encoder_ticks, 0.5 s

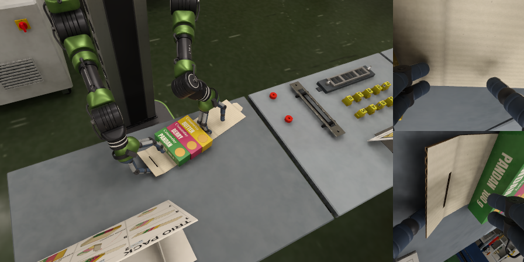R joints 3 4 76 4 -51 -103, 567 -144 38, 28 66 -70, -43 74 52, 65, tips 0 -42 145, 12 40 146, -12 41 147. L joints -26 8 70 -48 -93 -40, 527 139 27, 38 16 -91, -21 97 8, 64, tips 0 41 145, 12 -41 147, -12 -40 147. Torso joints 816. Base. Camera 987 -288 857, -46 34 -82, 50 86 8
2077,2092,2917,2089,1467,871,65,0,-42,145,12,40,146,-12,41,147,1747,2144,2840,1502,989,1598,64,0,41,145,12,-41,147,-12,-40,147,816,0,0,2048

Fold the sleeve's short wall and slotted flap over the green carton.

2097,2095,2992,2234,1348,787,65,0,-41,145,12,40,146,-12,41,147,1745,2150,2822,1498,990,1606,70,0,41,145,12,-52,147,-12,-40,147,815,0,0,2048
